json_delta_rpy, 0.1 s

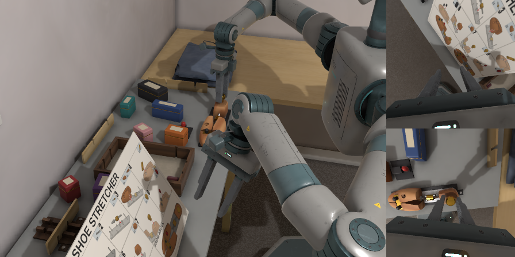R 411 -397 78, 0 0 -100, -50 -86 0, 37. L 502 312 191, 30 5 -95, 75 -63 20, 60. Base. Camera 582 1069 905, -4 -83 -55, -100 3 2

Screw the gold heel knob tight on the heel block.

{"right": {"rotation": {"roll": 0.0, "pitch": 0.1, "yaw": 11.8}}}
